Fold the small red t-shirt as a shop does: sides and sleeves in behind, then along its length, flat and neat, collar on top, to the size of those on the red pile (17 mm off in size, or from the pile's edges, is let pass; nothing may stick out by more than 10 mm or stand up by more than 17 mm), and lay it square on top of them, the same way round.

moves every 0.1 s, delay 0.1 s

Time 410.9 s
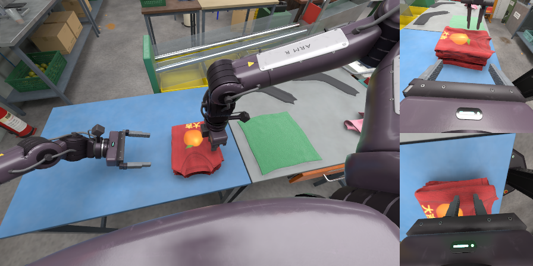C557 R510625318498600499521500402046e579525311 L454623311589541519521500402110e370556231

R490484506e490492500
R487486506
R486487507
R487490507
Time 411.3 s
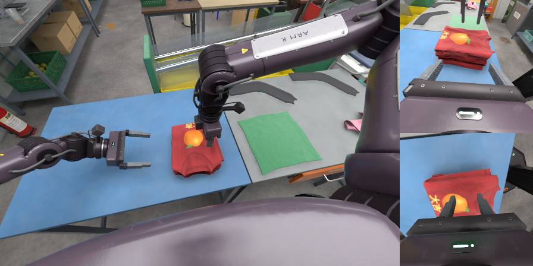C557 R504618321498600499521500402050e574521311 L454623311589541519521500402110e370556231

R490493505
hold
hold
hold
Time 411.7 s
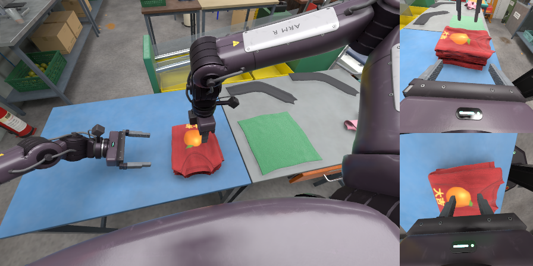C557 R502617322498600499521500402050e572521311 L454623311589541519521500402110e370556231

hold
R505499500500500500515 L502505499499500501500
R509499500500500501500 L503511500499500503500
R511499500 L505515500499500504500
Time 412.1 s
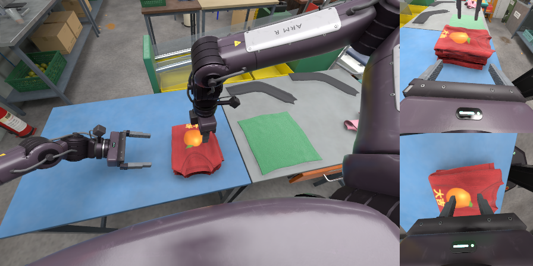C557 R503617322498600499521500402050e574521311 L455626311589542519521500402110e370556233

R512499500500500501500 L506515500499500504500
R512499499500500501500 L505516500500500504500
R513498499 L505516500500500505500e503501513
R513498500500500501500 L506516500499500505500e504500516
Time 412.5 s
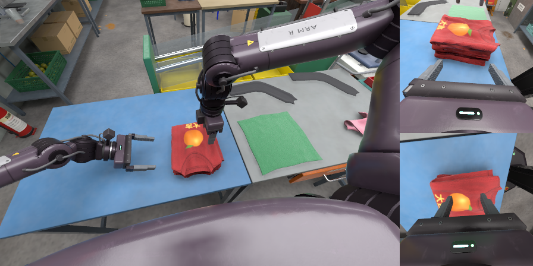C557 R508616323497600499521500402065e579521309 L457633311586548518520500402110e371557237

R514499500500500502500 L507515501499500505500e504502514
R515500500 L508514501499500506500
R515499500499500501500 L508513501499499506500
R514499500 L508511500499499506500
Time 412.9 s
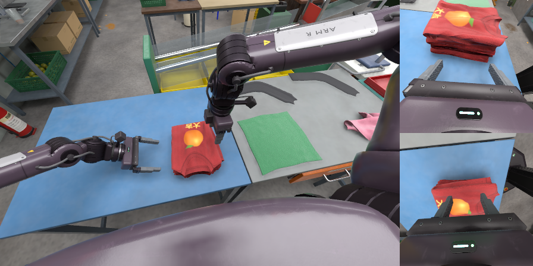C557 R514616323494600499521500402065e586523306 L460640312581555518521500402110e372558242

R514500499500500501500 L508510500499500506500
R514500499500500502500 L508508501499500505500
R515500499500500502500 L509506501499500505500
R515501500 L508505501499500505500
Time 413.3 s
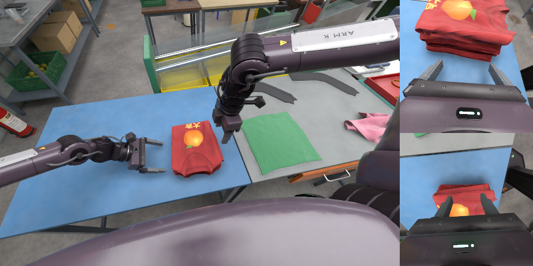C557 R520616323492600498521500402065e593524303 L463644313577562517521500402110e374559247

R514501499500500501500 L508503501499500504500
R513501499499500502500e511503492 L506503500499500503500
R512501499499500502500e511502492 L506502500500500503500
R511502499500500502500 L507500500500500502500
